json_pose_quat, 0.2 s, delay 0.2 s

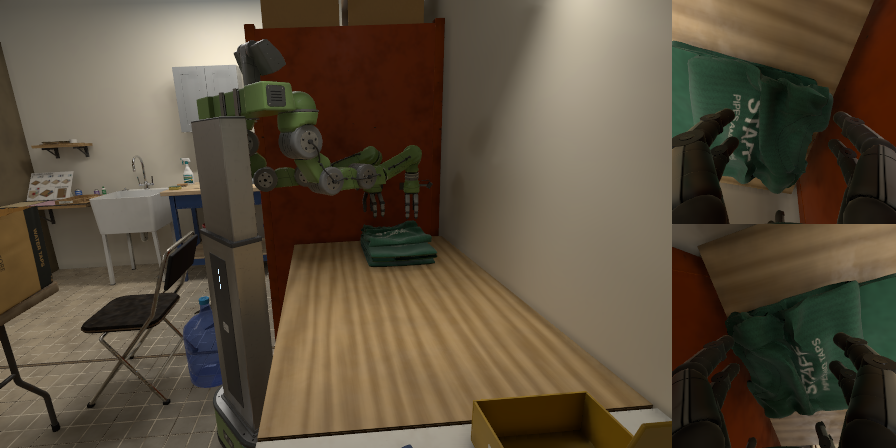R 663 -217 176, 5 5 -100, -76 -64 -7, 111, tips 18 -64 147, 18 64 147, -18 63 147, -18 -63 147. L 550 -88 177, 2 -1 -100, 42 91 0, 111, tips 18 63 147, 18 -63 146, -18 -63 147, -18 63 147. Base. Camera -613 -1181 533, 63 74 -25, 75 -66 -5
{"right": {"position": [0.663, -0.217, 0.176], "rotation": [0.032, -0.906, 0.422, -0.011], "gripper": 0.111, "thumb": [0.018, -0.064, 0.147], "index": [0.018, 0.064, 0.147], "middle": [-0.018, 0.063, 0.147], "ring": [-0.018, -0.063, 0.147]}, "left": {"position": [0.550, -0.088, 0.177], "rotation": [0.008, 0.217, 0.976, -0.002], "gripper": 0.111, "thumb": [0.018, 0.063, 0.147], "index": [0.018, -0.063, 0.146], "middle": [-0.018, -0.063, 0.147], "ring": [-0.018, 0.063, 0.147]}, "base": [0.000, 0.000, 0.000]}

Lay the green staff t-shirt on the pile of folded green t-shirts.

{"right": {"position": [0.643, -0.234, 0.182], "rotation": [0.019, -0.856, 0.516, -0.005], "gripper": 0.117, "thumb": [0.018, -0.067, 0.147], "index": [0.018, 0.067, 0.147], "middle": [-0.018, 0.066, 0.147], "ring": [-0.018, -0.067, 0.147]}, "left": {"position": [0.558, -0.087, 0.183], "rotation": [0.020, 0.097, 0.995, 0.017], "gripper": 0.117, "thumb": [0.018, 0.067, 0.147], "index": [0.018, -0.066, 0.147], "middle": [-0.018, -0.066, 0.147], "ring": [-0.018, 0.067, 0.147]}}
